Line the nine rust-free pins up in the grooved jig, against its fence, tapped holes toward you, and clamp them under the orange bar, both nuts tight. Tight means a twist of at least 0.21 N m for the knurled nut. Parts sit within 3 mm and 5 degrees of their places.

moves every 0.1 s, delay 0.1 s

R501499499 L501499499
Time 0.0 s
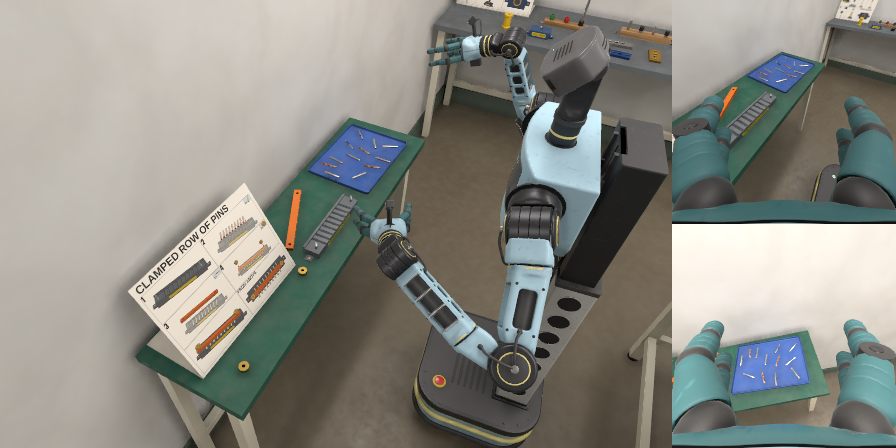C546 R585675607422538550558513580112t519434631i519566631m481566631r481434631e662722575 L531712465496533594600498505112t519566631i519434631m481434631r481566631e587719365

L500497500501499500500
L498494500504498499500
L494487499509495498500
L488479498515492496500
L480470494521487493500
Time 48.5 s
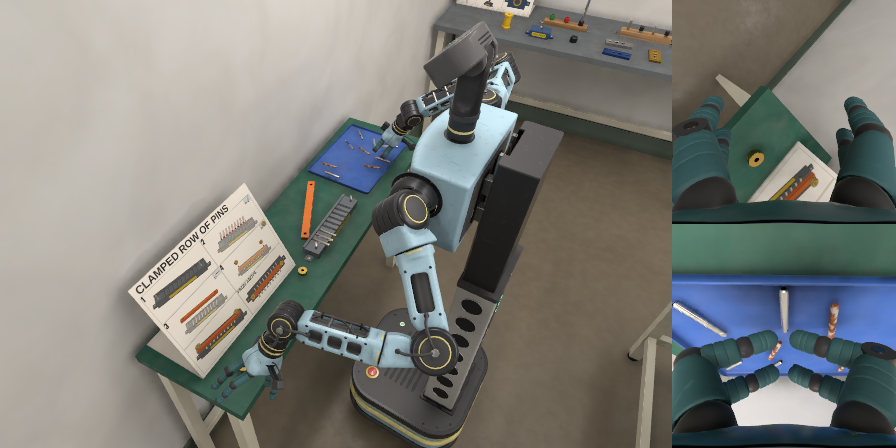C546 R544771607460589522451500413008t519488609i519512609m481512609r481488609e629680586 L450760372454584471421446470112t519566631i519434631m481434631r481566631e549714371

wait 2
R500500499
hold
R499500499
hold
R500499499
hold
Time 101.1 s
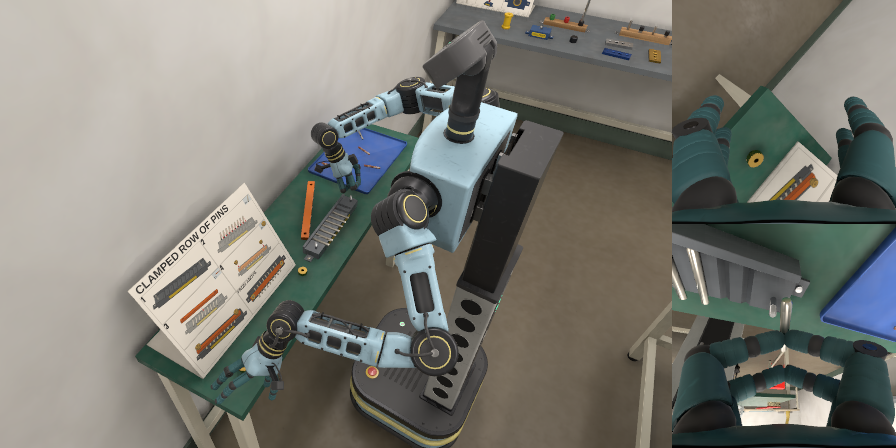C546 R518762542545589491522499598000t519493609i519508610m481506608r481495608e561697578 L449760372454584471421446470112t519566631i519434631m481434631r481566631e549713371

R493508460500523500500
R494510465500521500500
R496512475499515500500
R498512485499510501500
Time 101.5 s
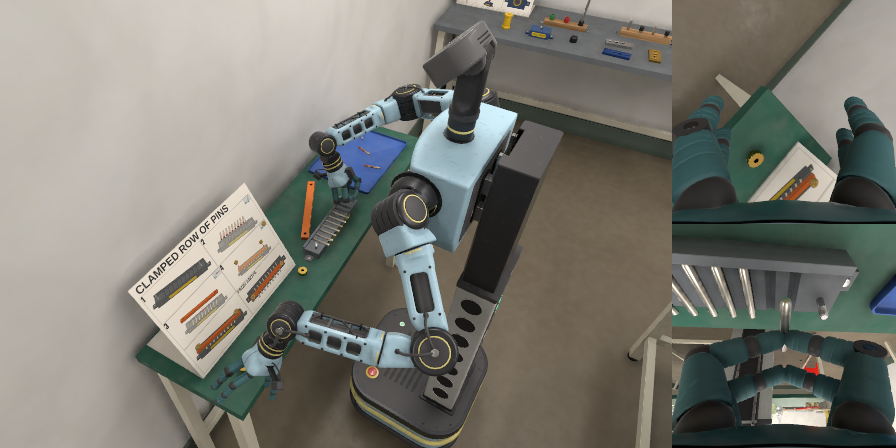C546 R515765531542589481544499590000t519493609i519508610m481506608r481495608e559701575 L449760372454584471421446470112t519566631i519434631m481434631r481566631e549713371

R499509493
R500505497t500504497i500490491m500494495r500506495
Rt500503499i500493494m500496498r500504498
hold
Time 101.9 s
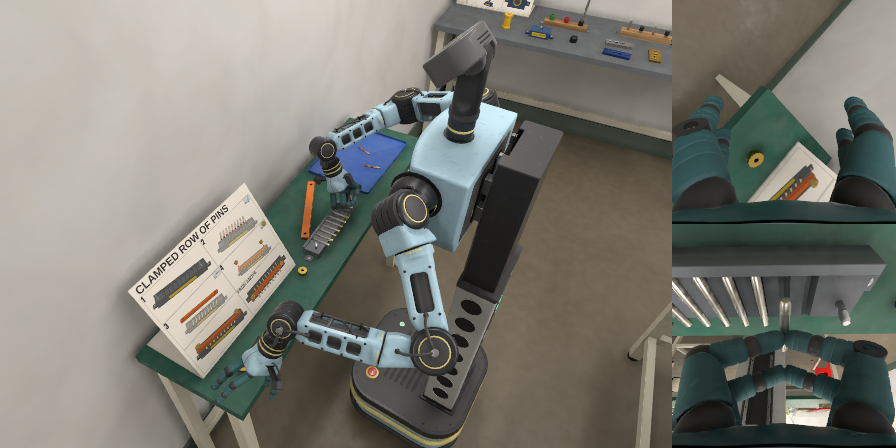C546 R514767529540589478548500588000t519493609i519507609m481506608r481495608e559702574 L449760372454584471421446470112t519566631i519434631m481434631r481566631e549713371

hold
Rm500496497r500504497
hold
R502500501
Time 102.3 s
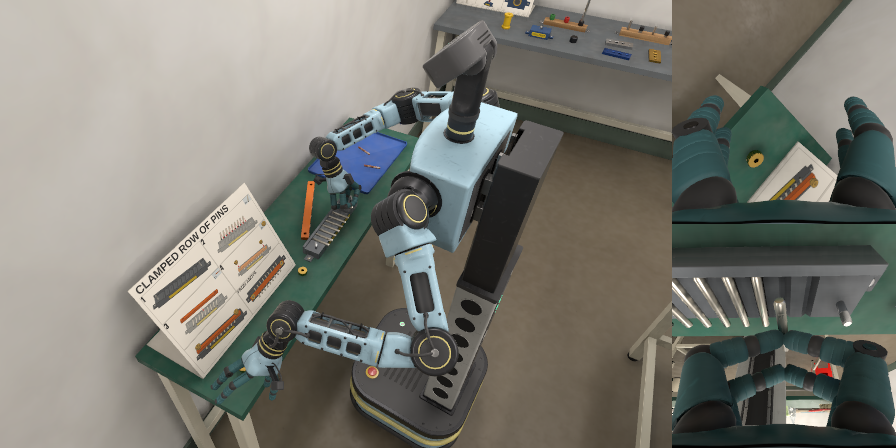C546 R514767529540589478547500588000t519493610i519507609m481506609r481494609e559702574 L449760372454584471421446470112t519566631i519434631m481434631r481566631e549713371

hold
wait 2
R501508501
R501517501
R501519501
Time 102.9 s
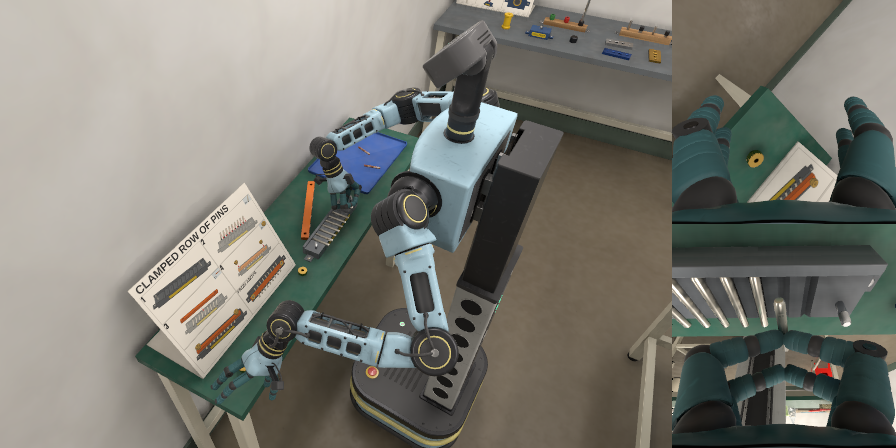C546 R515768529540589478547500588000t519493610i519507609m481506609r481494609e559702574 L449760372454584471421446470112t519566631i519434631m481434631r481566631e549713371

R501516501
R499509502t500505496m500495496r500505496
R498505502t500504497i500494496m500496497r500504497
hold
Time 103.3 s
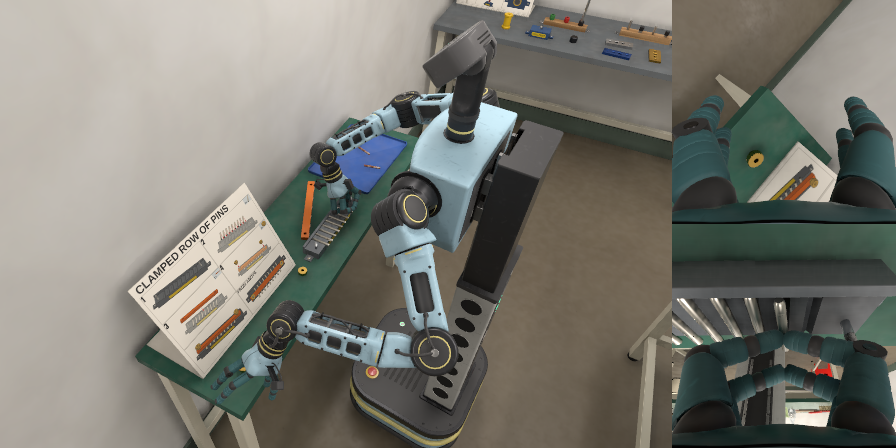C546 R514773529540589478547500588000t519493610i519507609m481506609r481494609e559705573 L449760372454584471421446470112t519566631i519434631m481434631r481566631e549713371

R499500501
hold
hold
Rt500503498i500496497m500497498r500503498
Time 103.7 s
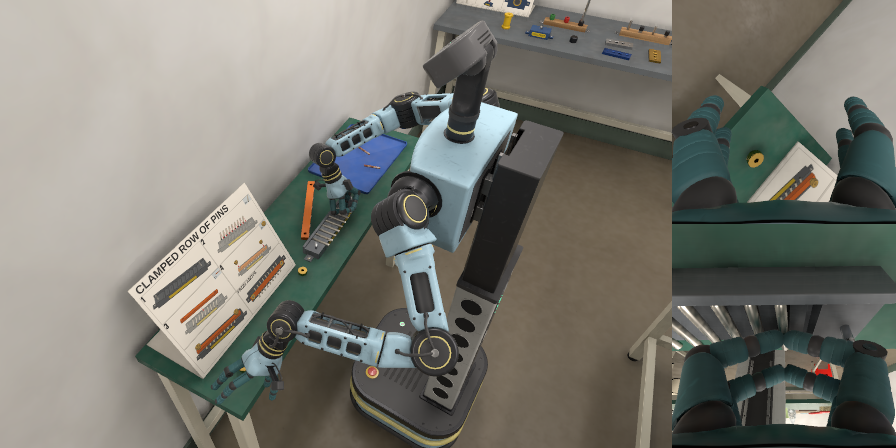C546 R514773529540589478547500588000t519493610i519507609m481506609r481494609e559705573 L449760372454584471421446470112t519566631i519434631m481434631r481566631e549713371

Rt500501499i500499499m500499499r500501499
Rt500499500i500501500m500501500r500499500
Rt500496500i500503500m500503500r500497500
Rt500494500i500505500m500505500r500495500
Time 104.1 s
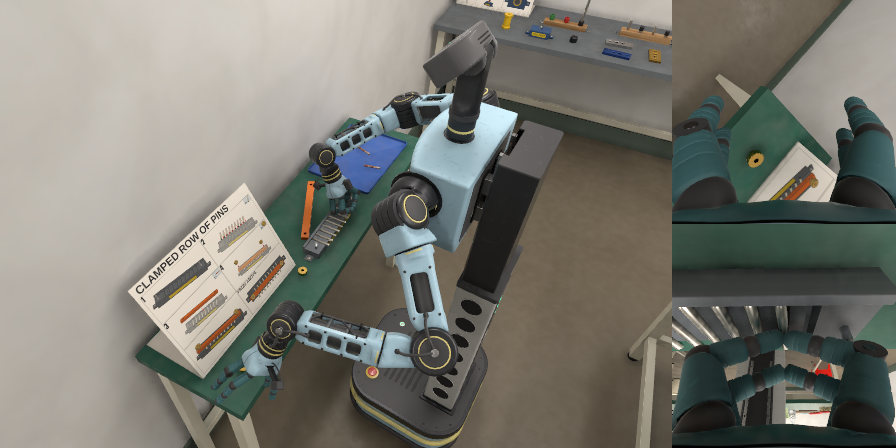C546 R514773530540589478547500588000t519492610i519508609m481507609r481493609e559705572 L449760372454584471421446470112t519566631i519434631m481434631r481566631e549713371

Rt500496500r500495500
Rt500498499
Rt500500499
R501499500
